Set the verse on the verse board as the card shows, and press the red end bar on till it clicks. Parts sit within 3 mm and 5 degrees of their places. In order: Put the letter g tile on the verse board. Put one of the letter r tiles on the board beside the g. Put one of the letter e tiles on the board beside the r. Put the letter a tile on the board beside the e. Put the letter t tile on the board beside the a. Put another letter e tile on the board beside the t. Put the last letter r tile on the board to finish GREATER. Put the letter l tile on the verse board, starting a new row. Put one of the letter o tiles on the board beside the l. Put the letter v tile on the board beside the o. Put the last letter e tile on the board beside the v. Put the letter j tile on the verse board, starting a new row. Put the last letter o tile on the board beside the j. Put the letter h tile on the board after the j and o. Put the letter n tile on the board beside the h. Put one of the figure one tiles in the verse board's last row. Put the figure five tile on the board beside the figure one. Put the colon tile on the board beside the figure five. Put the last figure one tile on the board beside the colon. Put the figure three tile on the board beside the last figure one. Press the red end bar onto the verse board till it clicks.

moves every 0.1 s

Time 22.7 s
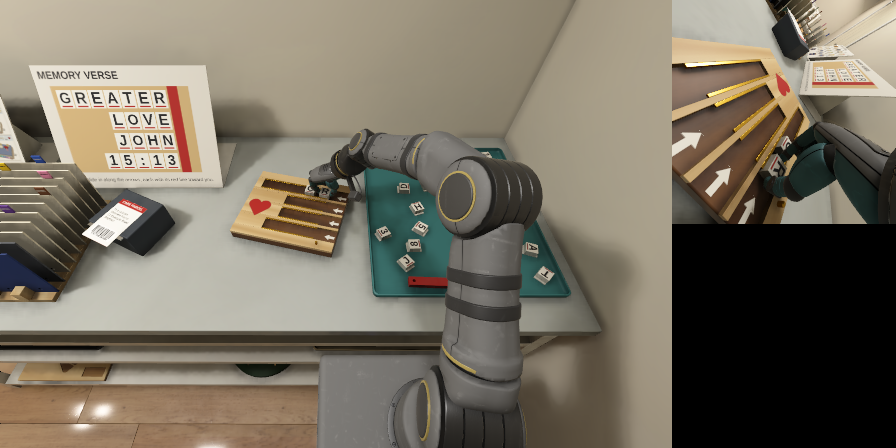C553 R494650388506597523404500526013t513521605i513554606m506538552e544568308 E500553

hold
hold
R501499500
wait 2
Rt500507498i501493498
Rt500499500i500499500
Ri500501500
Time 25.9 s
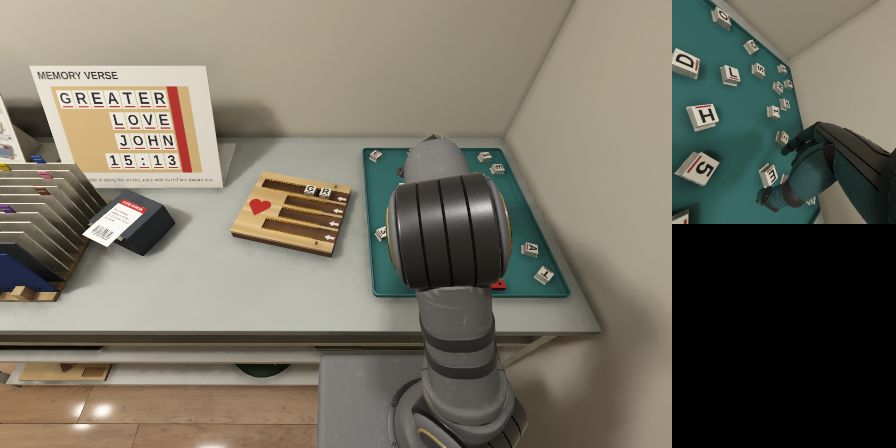C553 R568639359512596476582504557034t513507605i512570606m505536562e524555287 E500553

R539514483504532497500
R529516487503523498500
R521515490502514499500
R513511494501508499500
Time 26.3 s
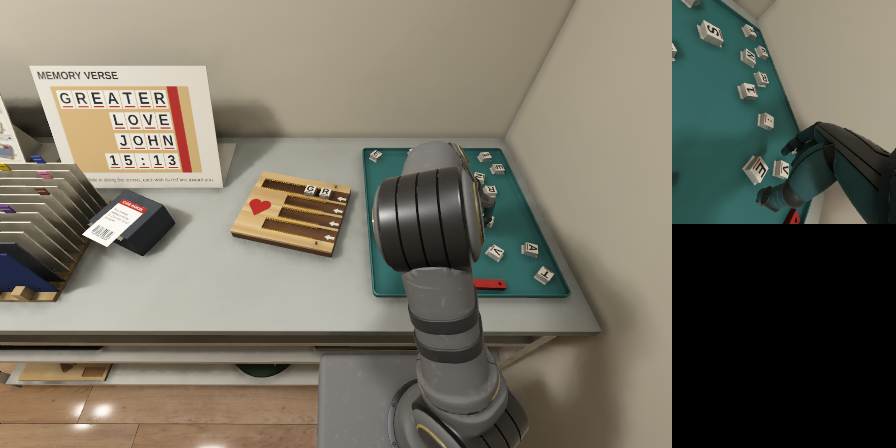C553 R578644354507597477596500529034t513507605i512570606m505536562e522558293 E500553

R507507497
hold
hold
hold
hold
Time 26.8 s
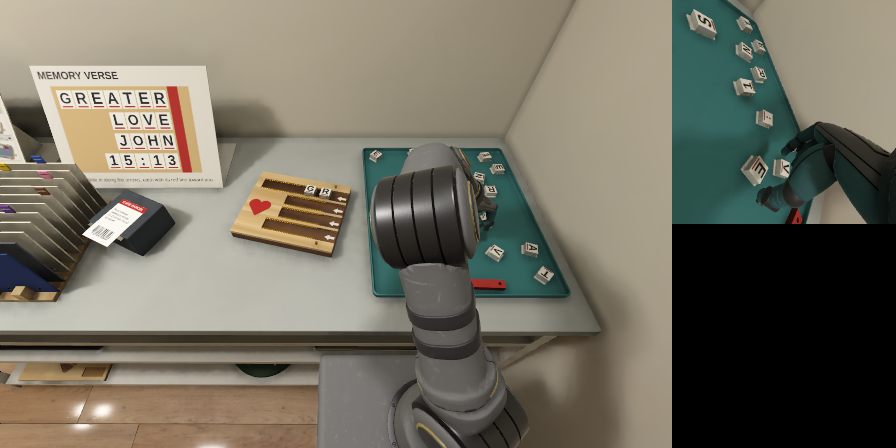C553 R580645354507597477596499527034t513507605i512570606m505536562e522559294 E500553

R502509501500499501500t500504500i500497500
R503518501
R503523501t500504500
R502522501t500504500i500496500
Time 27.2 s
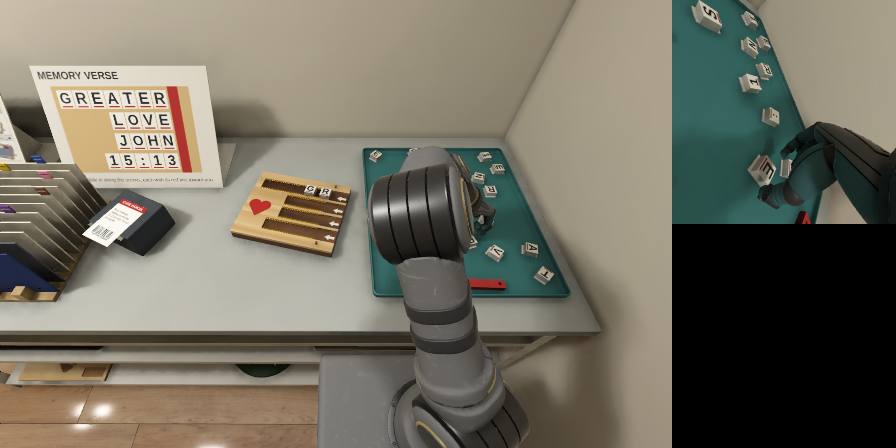C553 R580650354507597477596500528029t513511605i512568606m505536562e521561296 E500553

R501517501t499504500i500495500
R501513501i500494500
Rt500504500i500494500
Rt500504500i500493500
